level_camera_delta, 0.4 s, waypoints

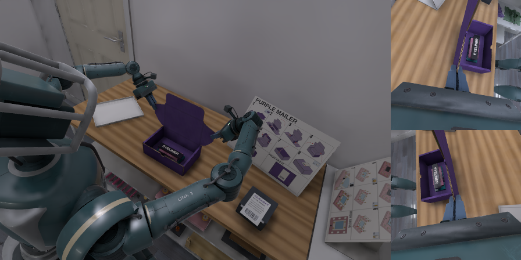R 152 645 665, -55 77 34, 54 2 84, 2. L -133 645 842, 55 76 -34, -51 -1 -86, 2. Base. Camera 821, 7 68 73, 99 -10 0

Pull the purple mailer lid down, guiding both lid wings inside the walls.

R483500482502545498502 L490501476502455499502 B500500500
